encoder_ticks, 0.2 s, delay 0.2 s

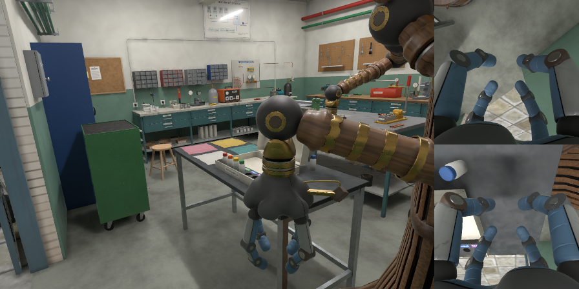R joints 92 85 -128 138 56 -65 -51, 366 -378 193, 5 7 -100, -28 96 5, 62, tips 0 -40 179, 40 -1 179, 0 41 179, -41 0 179. L joints -41 -51 81 128 53 -107 -40, 230 623 230, 0 0 -100, -90 44 0, 56, tips 0 37 179, 38 0 179, 0 -38 179, -38 0 179. Torso joints 525. Base. Camera 53 1057 590, 57 -78 -26, -82 -58 -5
3090,3014,592,3619,2689,1307,1462,62,0,-40,179,40,-1,179,0,41,179,-41,0,179,1586,1469,2967,3505,2652,833,1598,56,0,37,179,38,0,179,0,-38,179,-38,0,179,525,0,0,2048

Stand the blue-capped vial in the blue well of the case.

3214,3114,540,3570,2763,1501,1302,62,0,-41,179,40,-1,179,0,41,179,-41,0,178,1584,1469,2969,3506,2653,830,1600,56,0,38,179,39,0,179,0,-37,178,-38,0,179,524,0,0,2048
